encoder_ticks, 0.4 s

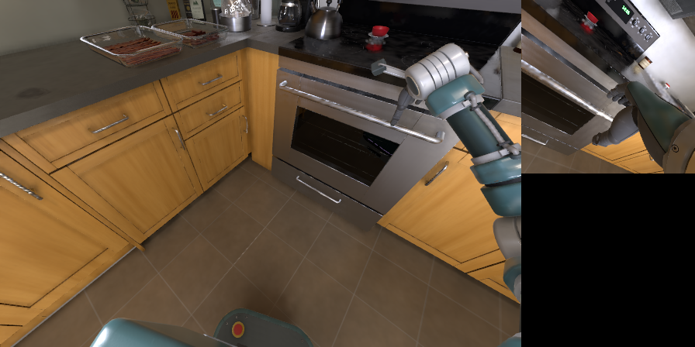R joints 77 38 -56 83 28 -83 54, 731 -243 882, 28 -12 -95, 87 -38 31, 84, tips 15 -3 124, 21 96 126, 4 97 125, -12 97 122, -28 98 106. Torso joints 462. Base. Head 16 49. Camera 128 18 1180, 63 18 -75, 27 -96 0
2925,2475,1415,2987,2372,1099,2662,84,15,-3,124,21,96,126,4,97,125,-12,97,122,-28,98,106,462,0,0,2048,2229,2604

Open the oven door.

2914,2407,1406,2788,2340,1244,2619,67,15,10,125,21,88,126,4,90,125,-12,90,122,-28,93,108,462,0,0,2048,2229,2604
